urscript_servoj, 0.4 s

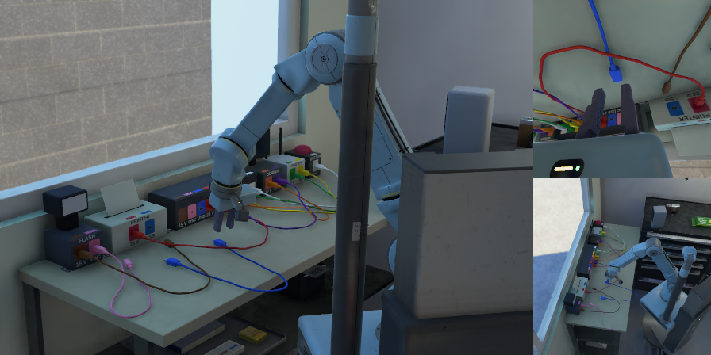R joints -43 26 4 114 -21 31 19, 415 346 56, 22 12 -97, -50 87 0, 24. Torso joints 403. Base. Camera -1134 526 651, 94 -17 -29, -18 -98 1
servoj([-0.7510, 0.4474, 0.0639, 1.9894, -0.3633, 0.5432, 0.3366])
rq_move(168)
set_torso([0.403])
set_base([0.000, 0.000, 0.0000])

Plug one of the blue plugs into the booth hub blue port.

servoj([-0.7641, 0.5142, 0.0431, 1.9799, -0.3605, 0.4767, 0.3764])
set_base([0.000, 0.000, -0.0001])
